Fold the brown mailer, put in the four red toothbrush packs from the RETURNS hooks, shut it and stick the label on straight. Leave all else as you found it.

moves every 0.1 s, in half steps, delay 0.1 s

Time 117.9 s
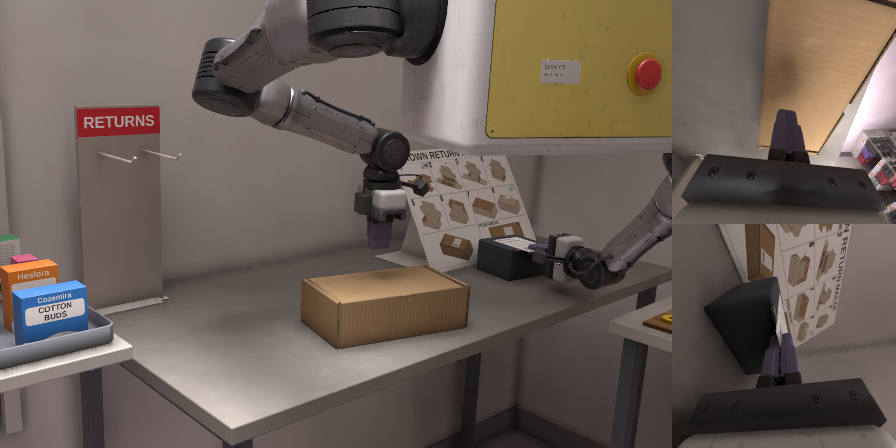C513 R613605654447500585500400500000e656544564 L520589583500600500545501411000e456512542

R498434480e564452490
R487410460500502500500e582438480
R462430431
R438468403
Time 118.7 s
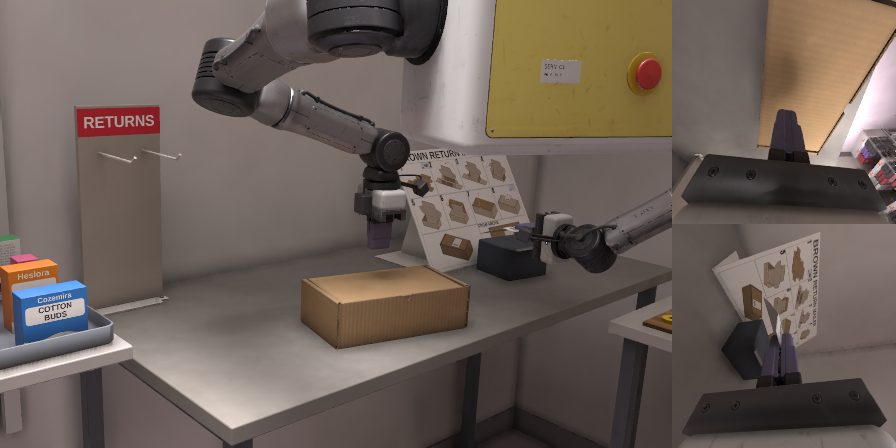C513 R596588624450501586500400501000e674535554 L520589583500600500545500411000e456512542

R425498390e488530484
R425496392500502500500e480540480
R423498394e473548479
R420500396500502500500e463556477
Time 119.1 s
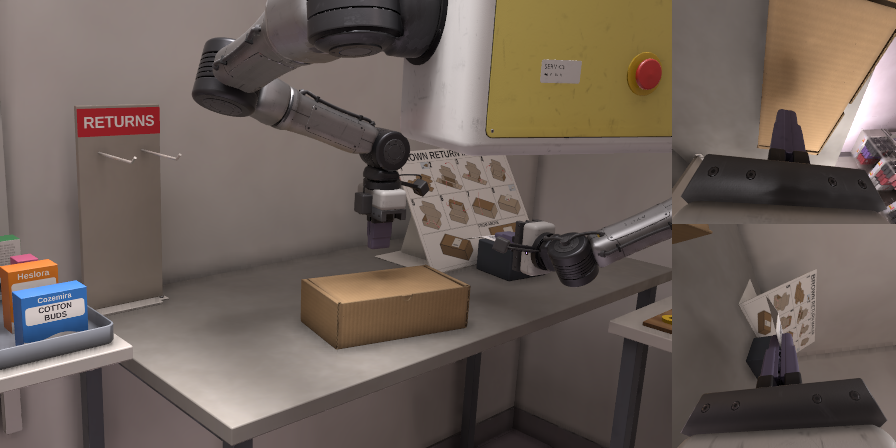C513 R580587601451502587499400502000e672542550 L520589583500600500545501411000e456512542

R410502408e445564479
R398508420500502500500e429570480
R390512433e414574480
R387514439498502500500e403570476
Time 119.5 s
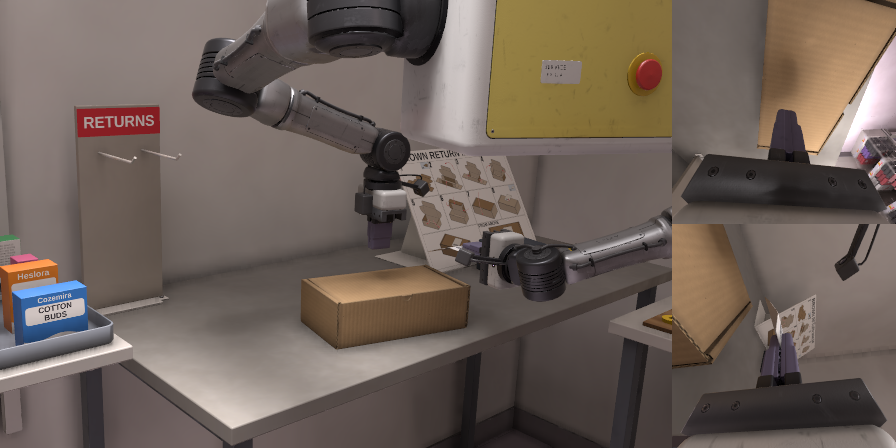C513 R560588581453502588499400502000e660556545 L520589583500600500545501411000e456512542

R385514441e395564474
R387514443e395556470
R407512452500502500500e409542472
R431508464
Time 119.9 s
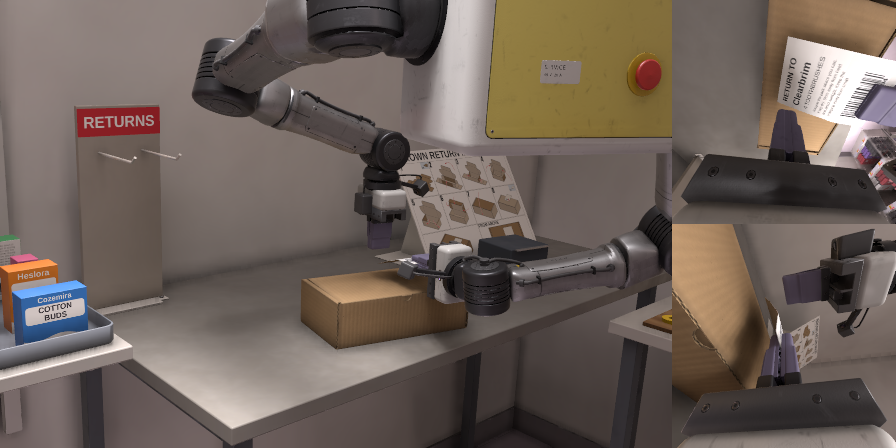C513 R536591569454503589499400503000e639570539 L520589583500600500545501411000e456512542

R464506481
hold
R502500502
L500500500
